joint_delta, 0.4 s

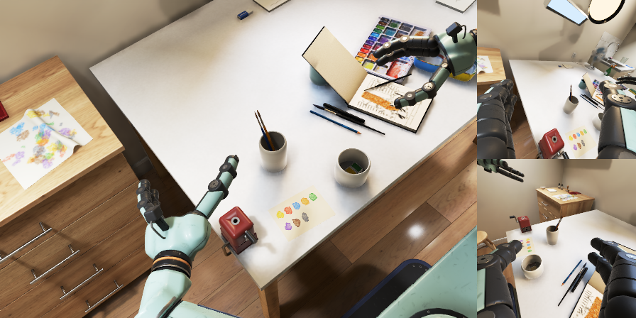R joints 11 7 -8 130 56 60 -62, 527 -169 263, 47 79 -40, 85 -52 -2, 127, tips 0 -76 177, 15 73 178, -15 73 178. L joints 32 2 -8 120 56 72 -41, 561 373 345, 77 -58 -25, -49 -80 34, 152, tips 0 92 177, 15 -91 178, -15 -91 178. Torso joints 408. Camera 165 466 975, 49 -26 -83, -60 -80 -10

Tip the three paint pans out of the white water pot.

R577680514452393647286498t500502500i500500501m500500501
